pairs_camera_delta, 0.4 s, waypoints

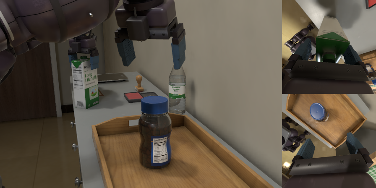R 23 -69 564, 17 82 55, 90 9 -42, 94. L -228 -116 1189, 2 96 27, 87 11 -47, 94. Camera 380, -2 -96 -27

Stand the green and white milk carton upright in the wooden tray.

R: position x=+0 y=+0 z=+0 | L: position x=+0 y=-1 z=-1 grip=-61
